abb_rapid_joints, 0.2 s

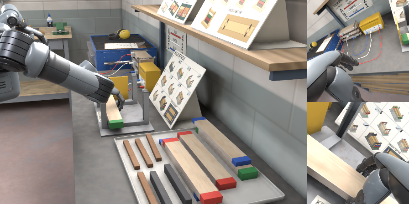R joints 53 26 -73 90 23 -92 107, 594 -22 50, 0 1 -100, 84 -54 -1, 56, tips 17 10 124, 27 82 125, 6 82 125, -16 81 121. L joints -5 64 21 131 61 -85 27, 481 397 277, 0 0 -100, -100 0 0, 96, tips 17 13 122, 29 -106 123, 6 -107 125, -18 -107 121. Torso joints 716. Camera -332 -1139 625, 69 63 -36, 67 -74 0
T_ROB_R: MoveAbsJ [52.8,25.9,-72.6,90.1,22.6,-92.1,107.2], vmax, fine, tool0;
T_ROB_R: g_MoveTo 55.7;
T_ROB_R: Set_thumb [17.0,9.7,123.9];
T_ROB_R: Set_index [26.7,81.9,125.0];
T_ROB_R: Set_middle [5.6,81.8,124.9];
T_ROB_R: Set_ring [-15.7,81.3,120.9];
T_ROB_L: MoveAbsJ [-5.4,63.6,21.3,131.1,60.8,-85.4,26.6], vmax, fine, tool0;
T_ROB_L: g_MoveTo 96.0;
T_ROB_L: Set_thumb [16.9,12.7,121.9];
T_ROB_L: Set_index [29.1,-106.0,123.5];
T_ROB_L: Set_middle [5.6,-106.9,124.6];
T_ROB_L: Set_ring [-18.0,-107.0,121.0];
Set_torso [716.2];

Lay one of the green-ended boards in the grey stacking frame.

T_ROB_R: MoveAbsJ [52.9,26.0,-72.4,90.3,22.7,-92.3,107.0], vmax, fine, tool0;
T_ROB_R: g_MoveTo 58.4;
T_ROB_R: Set_thumb [17.0,8.8,123.9];
T_ROB_R: Set_index [26.7,84.4,125.0];
T_ROB_R: Set_middle [5.6,84.8,124.9];
T_ROB_R: Set_ring [-15.7,84.3,120.9];
